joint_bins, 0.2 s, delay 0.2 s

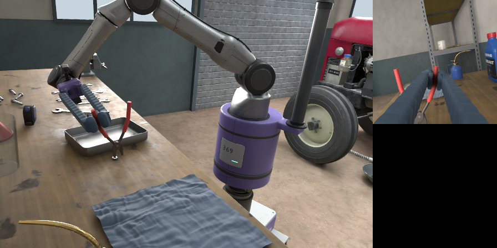R joints 38 56 87 72 101 52, 778 -96 138, 30 95 -3, 91 -29 -30, 8. Torso joints 67. Camera 1226 577 472, -73 -57 -39, -64 77 7

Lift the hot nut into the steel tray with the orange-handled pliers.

128 128 128 128 128 128 0 128
